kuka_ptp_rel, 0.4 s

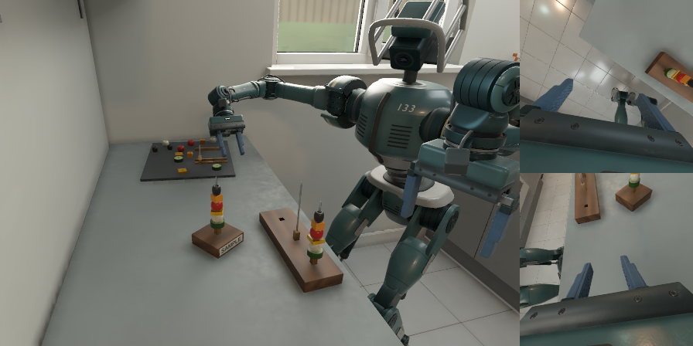R joints 94 77 -92 98 -49 66 -61, 466 -288 122, 19 70 -68, 97 -26 0, 49. L joints 122 50 -106 70 -74 105 -161, 512 381 232, 0 0 -100, 0 -100 0, 110. Torso joints 272. Base. Camera 989 547 508, -55 -72 -42, -80 59 3

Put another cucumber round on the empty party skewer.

R: PTP_REL {A1 -3.14, A2 3.96, A3 -0.15, A4 -14.03, A5 3.25, A6 10.71, A7 -16.03}
L: PTP_REL {A1 -0.30, A2 0.24, A3 -0.10, A4 0.44, A5 -0.08, A6 -0.44, A7 0.15}
SET_torso({t1 3.7})
